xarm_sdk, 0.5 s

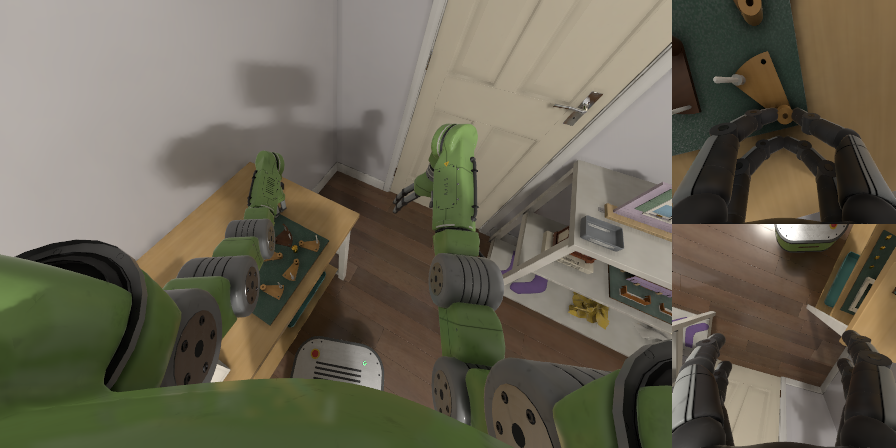R 568 -178 209, 0 0 -100, 0 100 0, 126, tips 18 -74 147, 18 74 147, -18 74 147, -18 -74 147. L 606 356 25, -5 15 -99, 57 81 10, 12, tips 18 14 146, 18 -13 146, -18 -5 145, -18 5 145. Base. Camera 103 12 798, 52 9 -85, 17 -99 0
right.set_servo_cartesian([568.4, -178.5, 209.0, -180.0, -0.1, 180.0])
right.set_gripper_position(850)
right.move_thumb(18.4, -73.8, 146.7)
right.move_index(18.4, 73.6, 146.7)
right.move_middle(-18.4, 73.6, 146.7)
right.move_ring(-18.4, -73.6, 146.7)
left.set_servo_cartesian([606.0, 355.7, 24.7, 174.4, -7.4, 145.5])
left.set_gripper_position(78)
left.move_thumb(18.4, 14.4, 146.2)
left.move_index(18.4, -13.1, 145.6)
left.move_middle(-18.4, -5.0, 144.9)
left.move_ring(-18.4, 5.0, 144.9)
base.move(0.0, 0.0, 0.0)

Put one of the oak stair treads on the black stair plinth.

right.set_servo_cartesian([568.7, -178.3, 208.8, -180.0, 0.0, 180.0])
left.set_servo_cartesian([606.3, 355.6, 91.3, 174.3, -7.4, 145.5])
left.set_gripper_position(0)
left.move_thumb(18.4, -3.7, 137.6)
left.move_index(18.4, 12.4, 132.1)
left.move_middle(-18.4, 17.8, 130.9)
left.move_ring(-18.4, -17.9, 130.9)
